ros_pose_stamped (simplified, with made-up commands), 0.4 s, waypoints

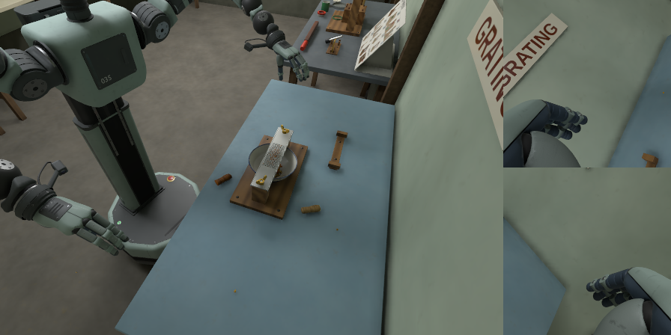R 552 -353 262, 40 11 -91, 88 23 41, 81, tips 13 -11 103, 18 89 104, 3 89 105, -11 90 102. L 555 348 270, 40 -11 -91, -87 25 -42, 81, tips 13 11 103, 17 -89 104, 3 -90 105, -10 -90 102. Base. Camera 918 -396 751, -38 54 -75, 81 58 1
right_pose: {position: {x: 0.5517, y: -0.3525, z: 0.2625}, orientation: {x: 0.598, y: 0.773, z: 0.170, w: 0.126}}
right_gripper: {position: 0.0806}
right_thumb: {thumb_x: 0.0128, thumb_y: -0.0106, thumb_z: 0.1031}
right_index: {index_x: 0.0180, index_y: 0.0890, index_z: 0.1043}
right_middle: {middle_x: 0.0030, middle_y: 0.0893, middle_z: 0.1053}
right_ring: {ring_x: -0.0105, ring_y: 0.0904, ring_z: 0.1024}
left_pose: {position: {x: 0.5552, y: 0.3481, z: 0.2704}, orientation: {x: -0.590, y: 0.779, z: -0.168, w: 0.132}}
left_gripper: {position: 0.0806}
left_thumb: {thumb_x: 0.0129, thumb_y: 0.0107, thumb_z: 0.1030}
left_index: {index_x: 0.0173, index_y: -0.0890, index_z: 0.1042}
left_middle: {middle_x: 0.0031, middle_y: -0.0899, middle_z: 0.1050}
left_ring: {ring_x: -0.0103, ring_y: -0.0900, ring_z: 0.1020}
base: {forward: 0.0000, left: 0.0000, turn_left: 0.000}

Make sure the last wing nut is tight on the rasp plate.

finished: true
